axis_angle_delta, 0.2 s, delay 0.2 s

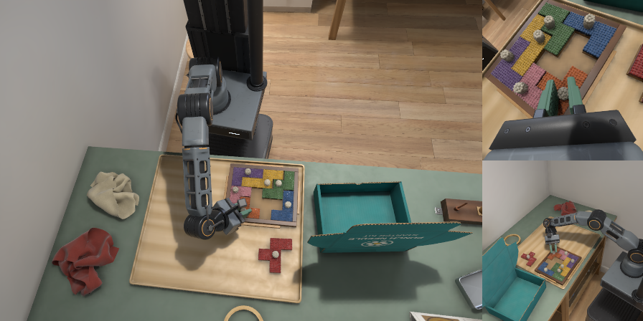R 522 249 49, -57 51 -64, 67 74 0, 19. Base. Camera 806 371 1066, -41 -15 -90, -23 97 -6

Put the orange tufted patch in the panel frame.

gripper: 2.9
base: 0.0 0.0 0.0
